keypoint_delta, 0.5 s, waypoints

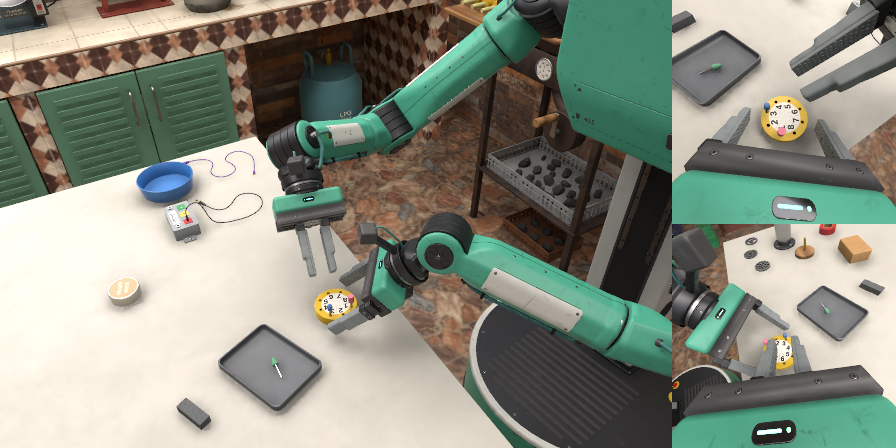R -51 602 651, 20 61 -77, -97 -2 -26, 22. L -19 664 632, -72 68 13, 18 0 98, 96. Camera 686, -3 62 78, 100 5 0

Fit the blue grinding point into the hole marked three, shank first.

R488443543560502516440500484 L546434492502499513497500487
